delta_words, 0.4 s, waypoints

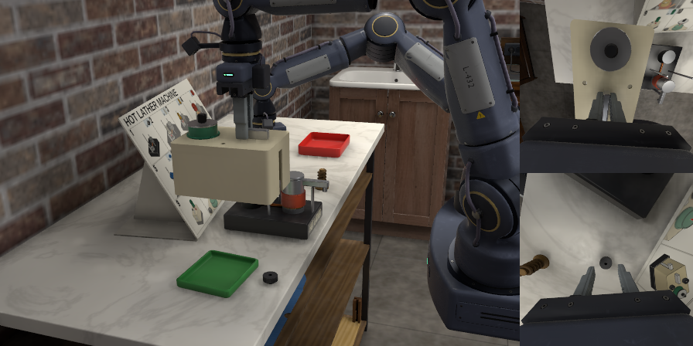R -5 498 1379, 1 100 0, -97 1 -24, 41. L -35 274 973, 0 100 0, 34 0 94, 12. Base. Camera 555, -1 34 94, 100 3 0

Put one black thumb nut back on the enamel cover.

R right 0 tipaway 0 L right 50 up 1 away 141 tipaway 0 close 11 B500500500
